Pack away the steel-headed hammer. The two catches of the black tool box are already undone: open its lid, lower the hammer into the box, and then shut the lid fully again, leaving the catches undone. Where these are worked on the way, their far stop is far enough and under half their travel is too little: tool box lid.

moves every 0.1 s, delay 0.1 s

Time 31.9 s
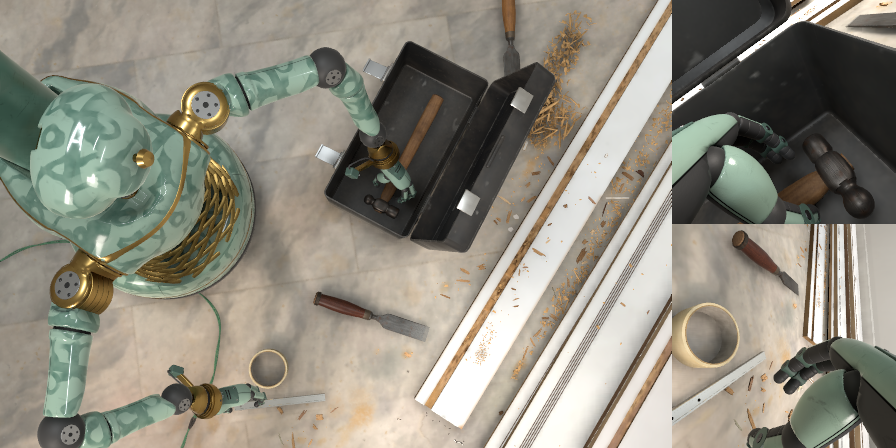C582 R449871209506591459595508531044t513511604i520568606m505567605e386792209 L527891325479596482412490545046t513489604i520433605m505427606e492802368

L499470505490490503500m500503499
L499474505487487504500
L499477504484484505500m500501500
L500480504482481506500
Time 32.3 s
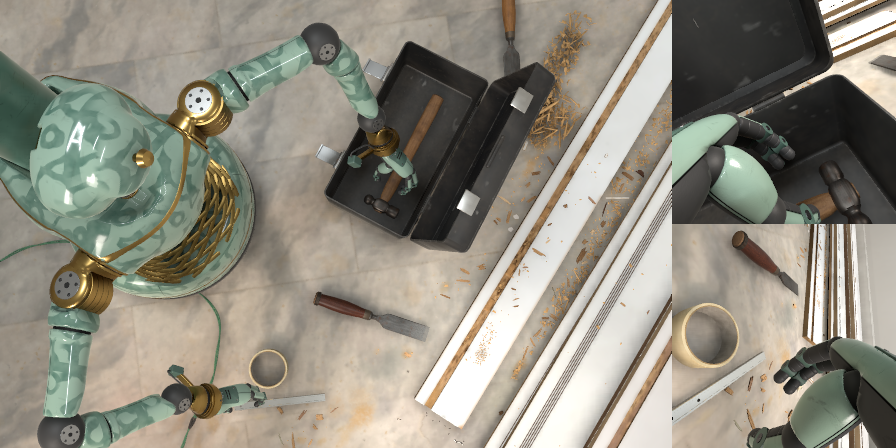C582 R449871209506591459595508531044t513511604i520568606m505567605e386792209 L527878327479590462405491531044t513489604i520433605m506432605e487797378

L502482504482480506500
L505482503482480506500
L508481502482480507500
L511480501483480508500
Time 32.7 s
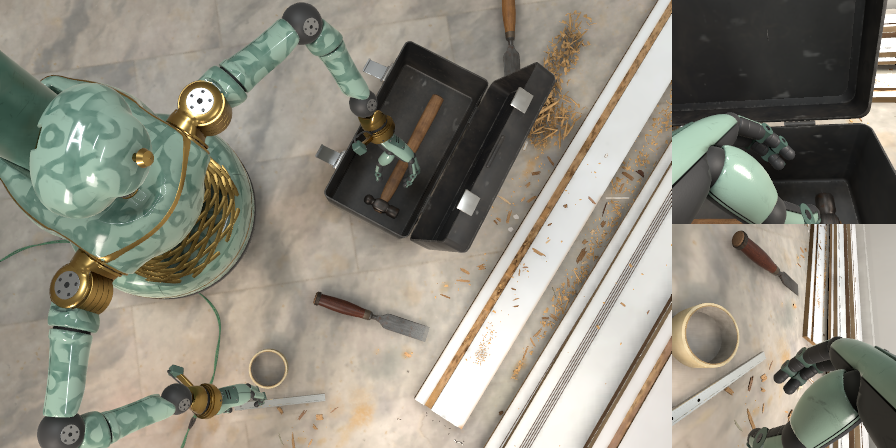C582 R449871209506591459595508531044t513511604i520568606m505567605e386792209 L529870327487574434401487504044t513489604i520433605m506432605e480800386

L514479499484480508500
L516478499484480508500
L516479500484480509500
L515480501484479509500
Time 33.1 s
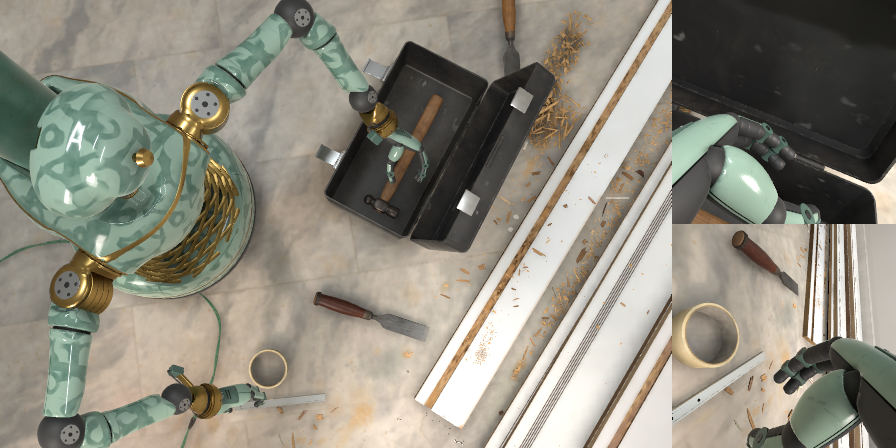C582 R449871209506591459595508531044t513511604i520568606m505567605e386792209 L535860327502555416406471479044t513489604i520433605m506432605e478800388

L514480502485479509500
L512482504485479509500
L511483505485479510500
L509483506485480510500
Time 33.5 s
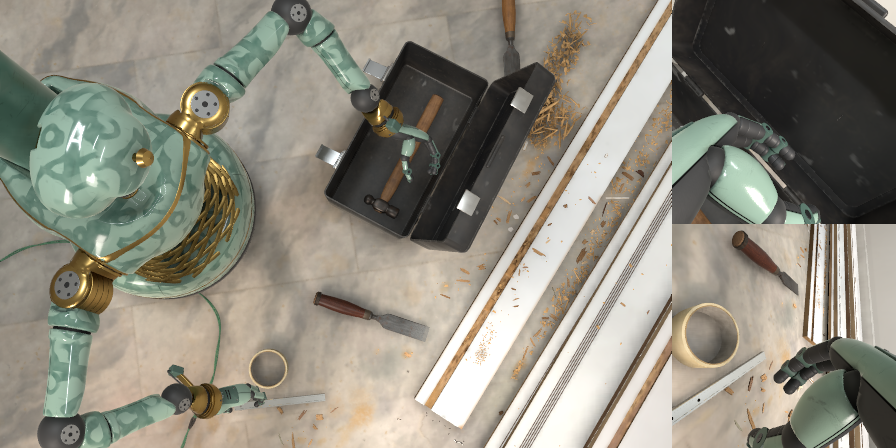C582 R449871209506591459595508531044t513511604i520568606m505567605e386792209 L541852327521538410420454462044t513489604i520433605m506432605e477799388

L508484506485480510500
L508484507485479510500
L508484507485480510500
L508484507485480510500
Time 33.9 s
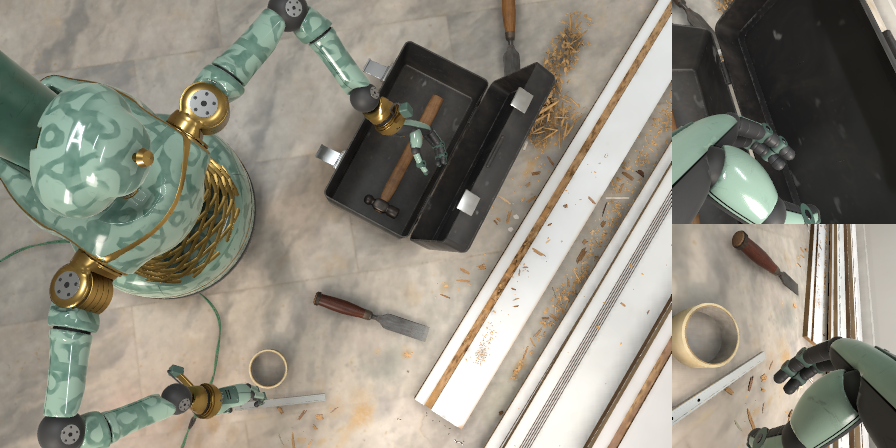C582 R449871209506591459595508531044t513511604i520568606m505567605e386792209 L547844331547521414446430453044t513489604i520433605m506432605e475798390

L508483506484480510500
L508483506484480511500
L508483506485480511500
L507483505485480511500
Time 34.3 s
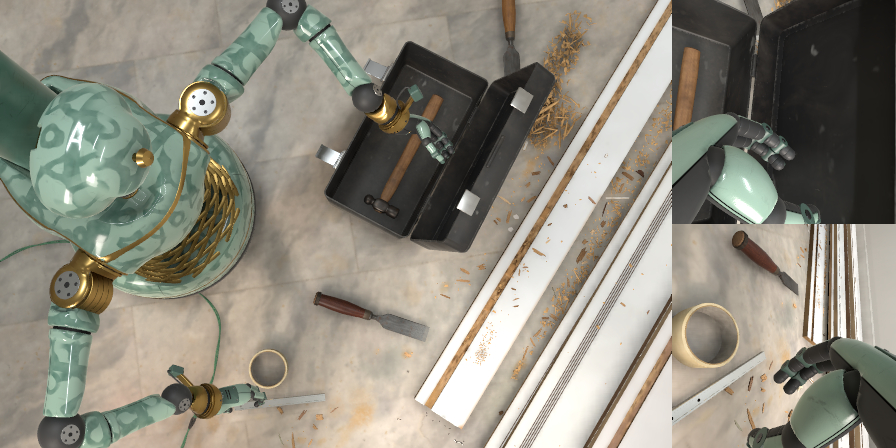C582 R449871209506591459595508531044t513511604i520568606m505567605e386792209 L551837334566513426470414458044t513489604i520433605m506432605e475797390

L507483505485481510500
L507484505486481510500
L507484504486482509500
L507486502488484508500
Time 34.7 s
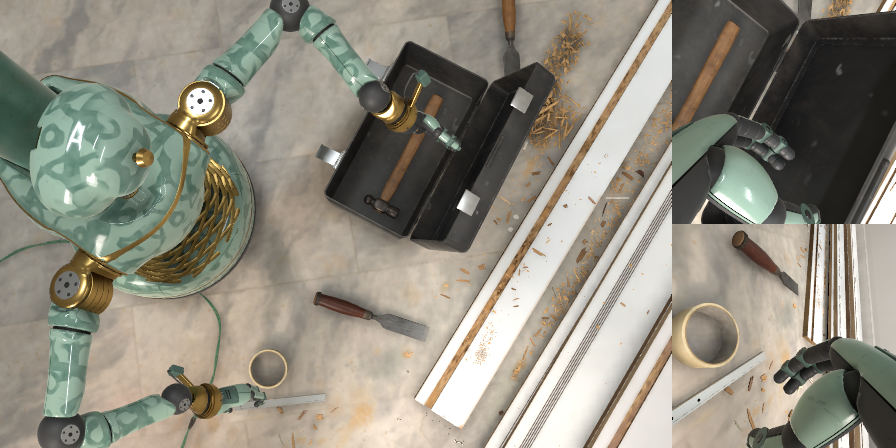C582 R449871209506591459595508531044t513511604i520568606m505567605e386792209 L554830337584511446496404474044t513489604i520433605m506432605e477796388

L507489501490487507500
L509492500492489506500
L511495497493491504500
L512498495495494502500
